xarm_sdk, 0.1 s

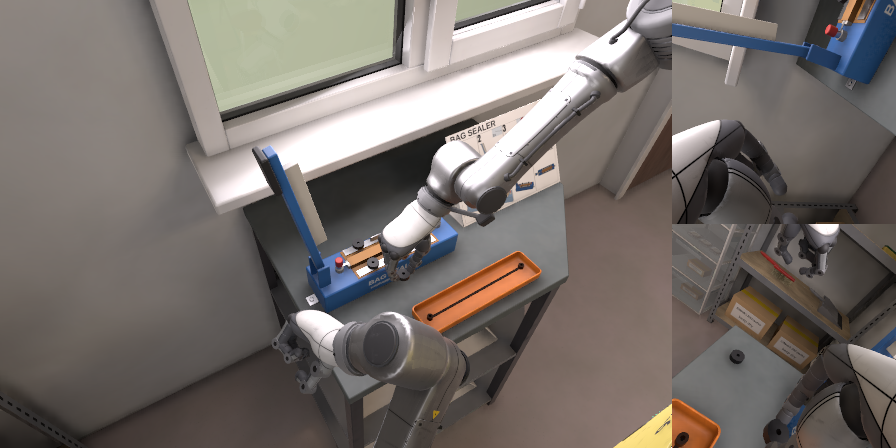R 538 -107 811, 0 1 -100, 7 100 1, 9, tips 16 33 134, 17 68 136, 7 49 67, -11 46 60. L 451 171 872, 10 57 -82, -100 7 -7, 9, tips 17 -33 122, 19 -69 123, 6 -47 80, -11 -44 71. Base. Camera 152 238 1506, 60 -32 -73, -52 -85 -5
right.set_servo_cartesian([538.4, -107.1, 810.6, 179.6, 0.1, 176.2])
right.set_gripper_position(72)
right.move_thumb(15.7, 33.2, 133.9)
right.move_index(16.6, 67.6, 135.6)
right.move_middle(6.7, 48.7, 67.4)
right.move_ring(-10.8, 46.2, 60.1)
left.set_servo_cartesian([450.6, 171.1, 871.9, -175.3, 35.1, -91.4])
left.set_gripper_position(71)
left.move_thumb(16.8, -33.0, 121.8)
left.move_index(18.5, -69.3, 123.3)
left.move_middle(6.4, -46.6, 79.9)
left.move_ring(-10.7, -43.8, 71.1)
base.move(0.0, 0.0, 0.0)

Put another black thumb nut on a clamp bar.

right.set_servo_cartesian([568.0, -131.3, 818.7, 180.2, 0.2, 178.7])
right.set_gripper_position(0)
right.move_thumb(16.5, 47.0, 130.3)
right.move_index(18.7, 53.3, 131.3)
right.move_middle(6.6, 48.7, 67.4)
right.move_ring(-10.7, 45.4, 60.8)
left.set_servo_cartesian([450.3, 171.2, 872.0, -175.3, 35.1, -91.4])
left.set_gripper_position(69)
left.move_thumb(16.8, -33.0, 122.2)
left.move_index(18.3, -68.3, 123.1)
left.move_middle(6.3, -46.7, 79.6)
left.move_ring(-10.7, -43.6, 70.4)
base.move(-0.1, 0.1, 0.0)
